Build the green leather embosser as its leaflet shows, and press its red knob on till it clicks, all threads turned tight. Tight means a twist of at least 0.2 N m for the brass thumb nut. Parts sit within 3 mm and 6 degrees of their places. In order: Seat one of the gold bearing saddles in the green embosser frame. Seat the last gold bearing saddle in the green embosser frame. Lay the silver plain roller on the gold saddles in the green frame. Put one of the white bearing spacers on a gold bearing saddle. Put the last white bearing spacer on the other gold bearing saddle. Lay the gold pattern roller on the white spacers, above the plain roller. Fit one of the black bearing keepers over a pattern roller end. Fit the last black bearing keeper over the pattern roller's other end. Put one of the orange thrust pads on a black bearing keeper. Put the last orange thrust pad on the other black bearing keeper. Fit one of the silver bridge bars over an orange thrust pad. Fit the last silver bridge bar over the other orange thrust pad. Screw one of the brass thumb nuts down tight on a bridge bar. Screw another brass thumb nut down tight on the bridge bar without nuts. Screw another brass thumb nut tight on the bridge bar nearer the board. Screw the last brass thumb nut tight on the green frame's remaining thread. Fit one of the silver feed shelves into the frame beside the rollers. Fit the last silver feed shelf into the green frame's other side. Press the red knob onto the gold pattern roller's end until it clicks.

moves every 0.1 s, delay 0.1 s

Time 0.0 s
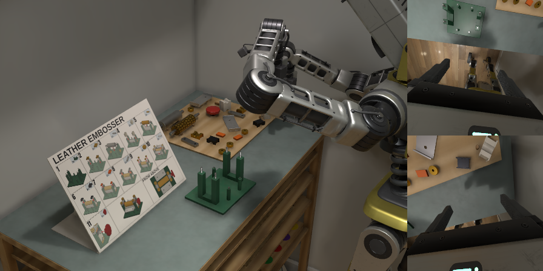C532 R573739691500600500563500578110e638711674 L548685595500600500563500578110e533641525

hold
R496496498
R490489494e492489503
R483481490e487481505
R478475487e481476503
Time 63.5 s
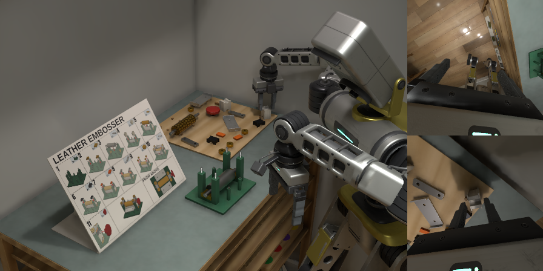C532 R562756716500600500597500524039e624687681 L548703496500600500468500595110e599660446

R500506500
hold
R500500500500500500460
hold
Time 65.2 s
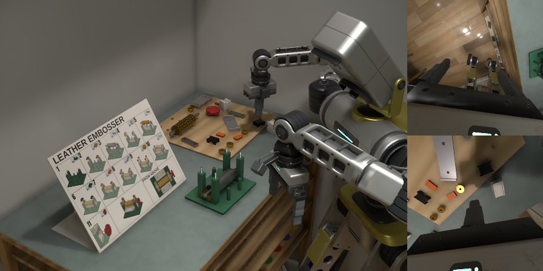C532 R549742677500600501588500547000e620682682 L548703496500600500468500595110e599660446

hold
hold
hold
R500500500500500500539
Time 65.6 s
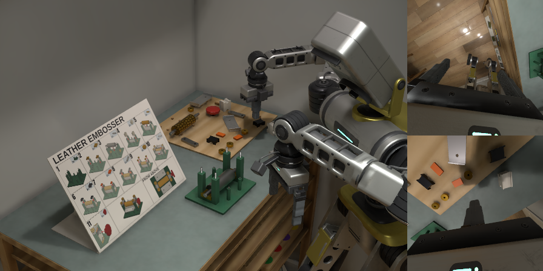C532 R548741673500600500587500550000e619682682 L548703496500600500468500595110e599660446

hold
hold
hold
hold
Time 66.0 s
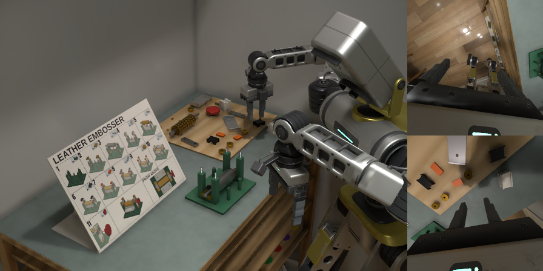C532 R548741673500600500587500550039e619682682 L548703496500600500468500595110e599660446

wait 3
R508498506494499496500
R517496512487498492500
R527500518477498486500
R534506522469497481500
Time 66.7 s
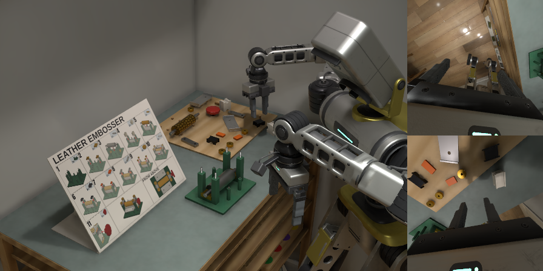C532 R555740678513597481585499552039e619681682 L548703496500600500468500595110e599660446

R533509523470496482500e477492507
R528511521476497486500e472487507
R518513514487498491500e479493505
R509514508
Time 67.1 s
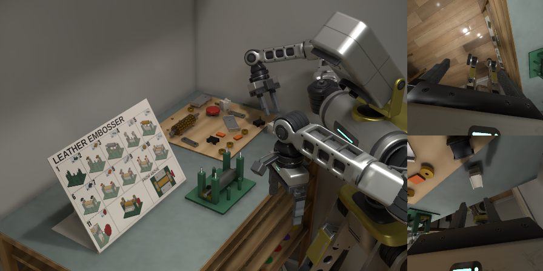C532 R566745687533580449583500556039e609678685 L548703496500600500468500595110e599660446

R504511503
R501507501
R499504500500500500500
hold
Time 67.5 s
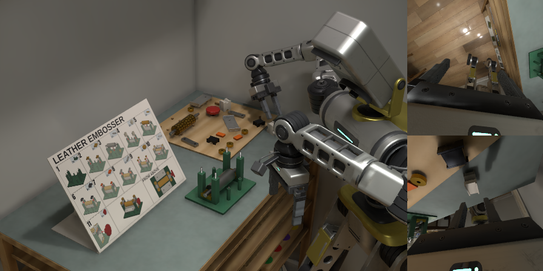C532 R567748688534579450583500556039e609679685 L548703496500600500468500595110e599660446

hold
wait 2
R499511503
R497522505
R497523504
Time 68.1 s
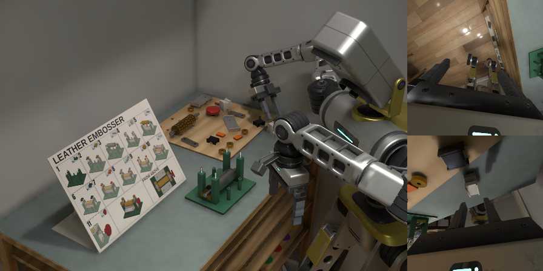C532 R567752688534579449583500556039e606681686 L548703496500600500468500595110e599660446

R499519502
R500513500
R500508500
R500504500
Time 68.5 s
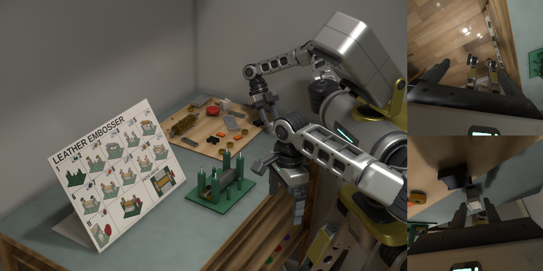C532 R566759689534579449583500556039e604682686 L548703496500600500468500595110e599660446

R500501500501500500461
hold
hold
hold
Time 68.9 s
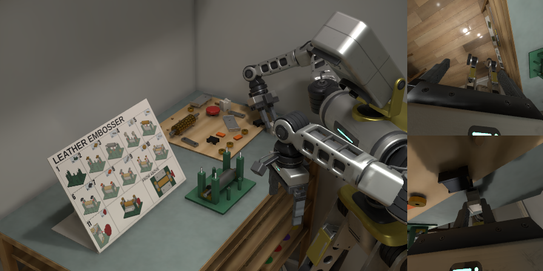C532 R566760689534580450583500556026e604682686 L548703496500600500468500595110e599660446

R500498500
R500491500500500501500
R498482500502500502500
R489476502509498506500
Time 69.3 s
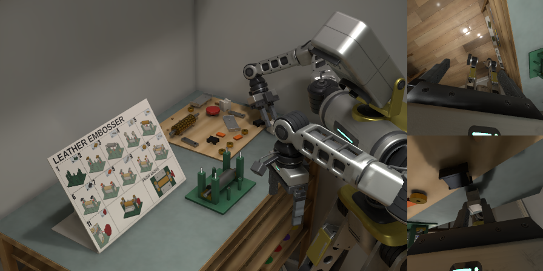C532 R566756689533581451583500556026e606681686 L548703496500600500468500595110e599660446

R479475505517496512500
R471483506521495515500e516493495
R466493506522495516500e510498497
R464501506522495517500e507500498
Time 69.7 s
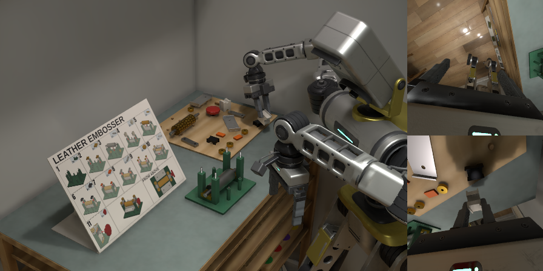C532 R554748691517596479579499562026e612677684 L548703496500600500468500595110e599660446

R466504507522495518500
R467505507521495519500
R468505506521495519500
R468505506521495519500
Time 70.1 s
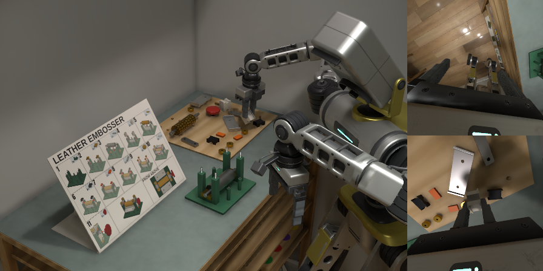C532 R539750694489599512574500567026e614677683 L548703496500600500468500595110e599660446

R467505506521495519500e500506501
R466505505520495520500e498510502
R465505505519495520500e494514504
R463505504519495520500e488522505
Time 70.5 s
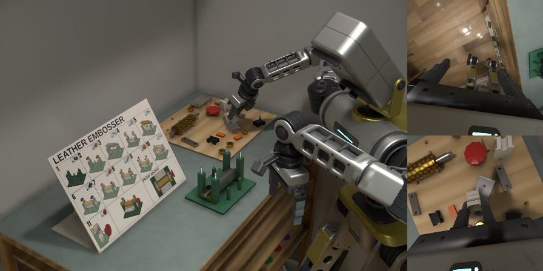C532 R524752697460583538569500573026e613681684 L548703496500600500468500595110e599660446

R460506503518495520500e482528506
R464509502514496516500
R472511502509498510500
R485512502
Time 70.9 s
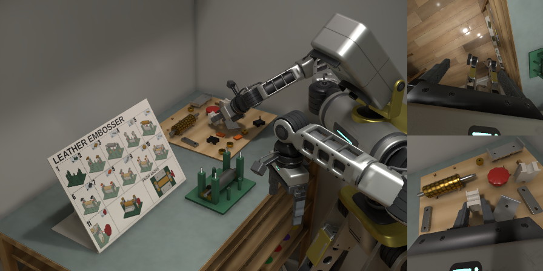C532 R509756697440562550564500577026e605691687 L548703496500600500468500595110e599660446

R495511501502500501500
R500508501
R501506501500500500500
hold
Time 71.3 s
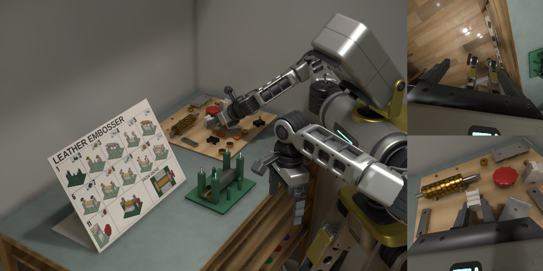C532 R507759697438560551564500577026e602692687 L548703495500600500468500595110e599660446

R501506501
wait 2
R501503501500500499500
R500500501500500500513
hold
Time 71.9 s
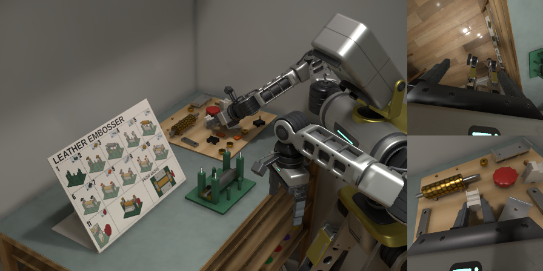C532 R507759697438560551564500577026e602692687 L548703496500600500468500595110e599660446

hold
hold
R501498500
R501491500
R501483500499500499500
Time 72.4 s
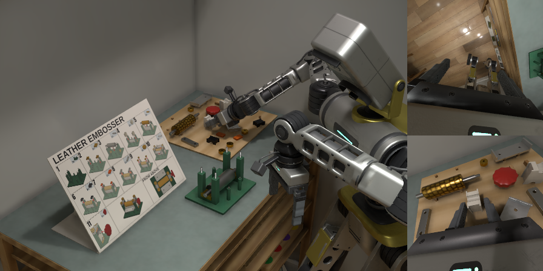C532 R507758697438560551564500577039e603691687 L548703496500600500468500595110e599660446

R500478500495500494500
R501477500491501489500
R501485500487501483500e494486501
R500493500483500480500e486495502
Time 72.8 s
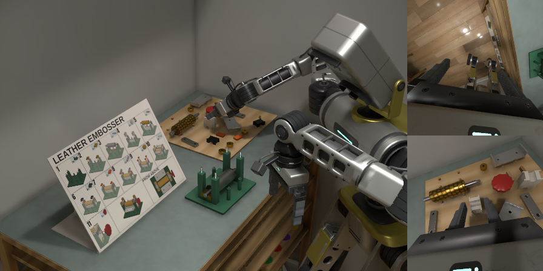C532 R508749698447571546565500576039e603686687 L548703496500600500468500595110e599660446

R500497499481500479500e478499502
R501497499479500476500
R500495499477500473500
R498494499476500473500
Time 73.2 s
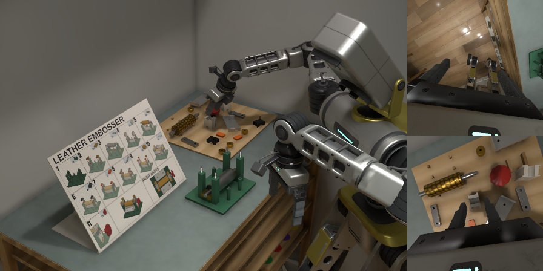C532 R508746698476595521565499576039e590686687 L548703496500600500468500595110e599660446

R497500500483499481500
R497507502492500491500
R499509503498500497500
R500507502500500499500
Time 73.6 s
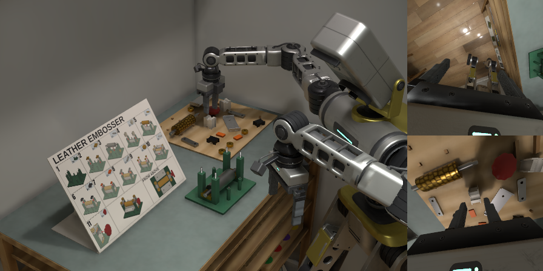C532 R507747698499600500564500577039e578687686 L548703496500600500468500595110e599660446

R500504501
hold
hold
R500500500
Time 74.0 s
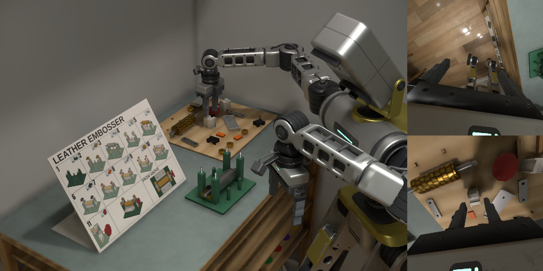C532 R507749698500600500564500577039e578687686 L548703496500600500468500595110e599660446

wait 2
R499510500
R498519499
R498519499
R500515500
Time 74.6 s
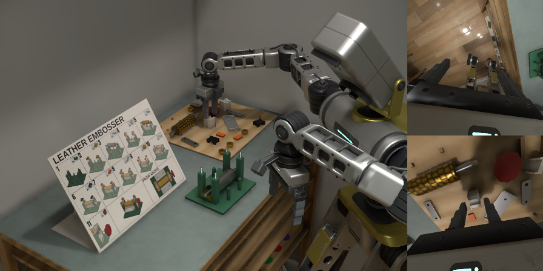C532 R506754698500600500564500577039e576688686 L548703496500600500468500595110e599660446

R500510500
R500506500
hold
R500501500500499500461
